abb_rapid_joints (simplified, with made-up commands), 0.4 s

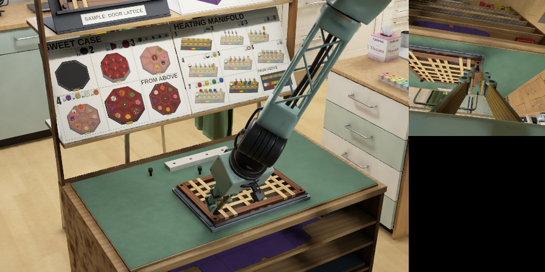R joints -67 38 113 -72 36 130, 502 646 92, 60 -1 -80, 0 100 -1, 12. Torso joints 87. Base. Camera -620 1306 950, 78 -43 -45, -49 -87 0
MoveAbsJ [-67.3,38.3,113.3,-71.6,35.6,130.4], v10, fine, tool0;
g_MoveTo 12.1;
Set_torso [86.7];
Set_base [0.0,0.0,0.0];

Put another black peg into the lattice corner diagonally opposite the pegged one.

MoveAbsJ [-67.2,38.6,113.3,-71.5,34.8,130.4], v20, fine, tool0;
g_MoveTo 0.4;
Set_base [-0.1,0.0,0.0];
